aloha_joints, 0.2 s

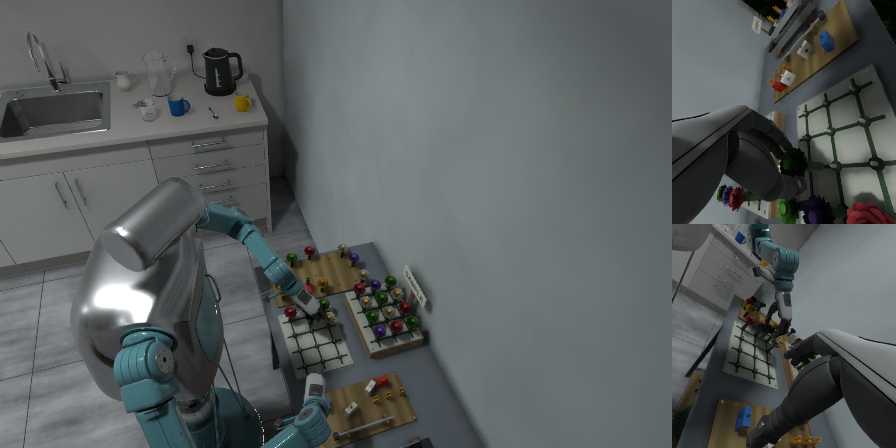R joints 28 49 -30 105 94 -66 -53, 413 -186 193, 5 25 -97, 19 95 26, 96, tips 15 -12 123, 21 106 124, 4 106 125. L joints 32 38 -59 117 15 -69 19, 429 134 108, 20 24 -95, -76 65 1, 36, tips 15 -19 125, 21 -71 125, 4 -70 125. Torso joints 427. Base. Camera 343 -749 1424, 11 70 -70, 99 -9 6
[0.561, 0.655, -1.032, 2.037, 0.264, -1.205, 0.339, 0.38, 0.015, -0.019, 0.125, 0.021, -0.071, 0.125, 0.004, -0.070, 0.125, 0.486, 0.857, -0.515, 1.833, 1.648, -1.150, -0.921, 1.00, 0.015, -0.012, 0.123, 0.021, 0.106, 0.124, 0.004, 0.106, 0.125, 0.427, 0.000, 0.000, 0.000]

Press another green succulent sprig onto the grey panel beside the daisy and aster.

[0.545, 0.647, -1.061, 1.984, 0.226, -1.132, 0.353, 0.34, 0.016, -0.022, 0.124, 0.021, -0.068, 0.125, 0.004, -0.070, 0.124, 0.485, 0.857, -0.515, 1.832, 1.648, -1.149, -0.923, 1.00, 0.015, -0.012, 0.123, 0.021, 0.106, 0.124, 0.004, 0.106, 0.125, 0.427, 0.000, 0.000, 0.000]
